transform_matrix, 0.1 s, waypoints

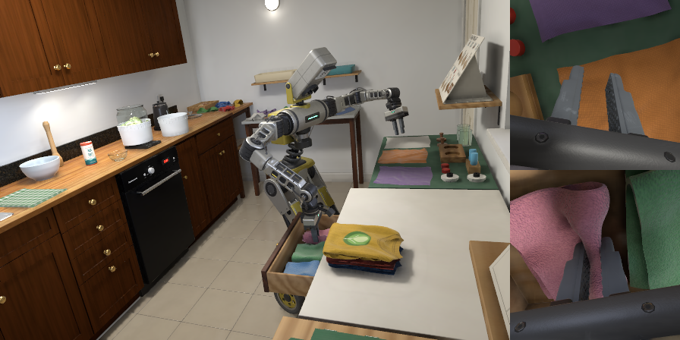R 403 -426 727, 0 11 -99, 38 -92 -11, 12. L 389 357 966, 31 -29 -90, -94 6 -34, 24. Base. Camera 1284 -1514 1501, -70 64 -31, 70 70 -14
right matrix: 0.924 0.381 -0.003 0.403 0.379 -0.918 0.114 -0.426 0.041 -0.106 -0.993 0.727; gripper: 0.012
left matrix: -0.156 -0.938 0.310 0.389 -0.954 0.062 -0.294 0.357 0.256 -0.341 -0.904 0.966; gripper: 0.024
base: 0.000 0.000 0.000

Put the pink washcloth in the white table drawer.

right matrix: 0.924 0.381 -0.001 0.403 0.379 -0.919 0.109 -0.427 0.041 -0.101 -0.994 0.726; gripper: 0.007
base: 0.000 0.000 -0.001
